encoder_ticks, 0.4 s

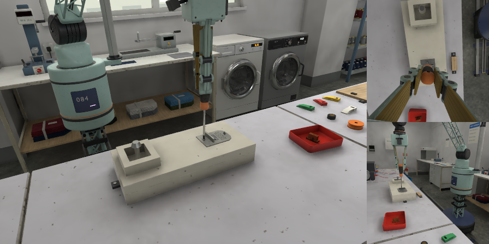R joints -19 43 79 0 58 123, 881 290 250, 0 0 -100, -97 24 0, 31. Torso joints 146. Camera 1455 -29 461, -82 36 -45, 43 90 -5
1834,2538,2945,2050,2710,3444,31,146

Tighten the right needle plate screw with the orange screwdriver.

1834,2540,2942,2049,2712,3884,0,146
